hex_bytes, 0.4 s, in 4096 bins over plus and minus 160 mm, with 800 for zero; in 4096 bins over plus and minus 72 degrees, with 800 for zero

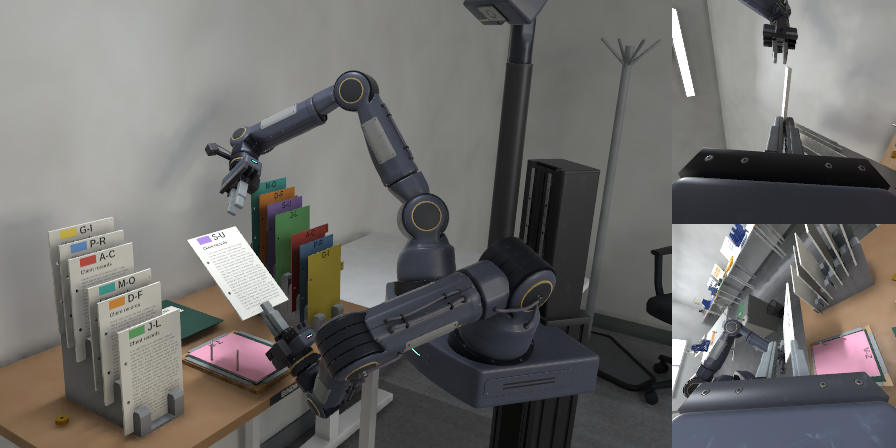R -216 380 1480, -1 52 -85, -60 68 42, 18. L -128 557 1304, -62 -66 43, -54 75 37, 3. Base. Camera 746, 1 27 96, 100 -4 0

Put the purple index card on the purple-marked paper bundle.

6338A796A6B27BE6D4D5991493D733634802806FFF800800800
